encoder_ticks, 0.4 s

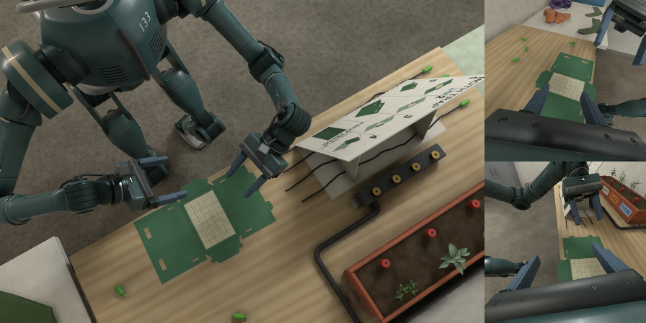R joints 40 58 -28 127 -83 61 -35, 407 -114 998, 27 81 -52, 96 -17 23, 100. L joints 51 14 -26 88 -100 89 -48, 520 4 973, 3 -82 -58, -99 3 -10, 60. Torso joints 321. Base. Camera 688 -131 1865, -22 19 -96, 65 76 0
2502,2708,1725,3497,1108,2739,1651,100,2633,2205,1750,3051,906,3065,1507,60,321,0,0,2048

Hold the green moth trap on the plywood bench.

2583,2629,1551,3428,897,2879,1757,100,2683,2120,1659,2843,862,3084,1395,60,321,0,0,2048
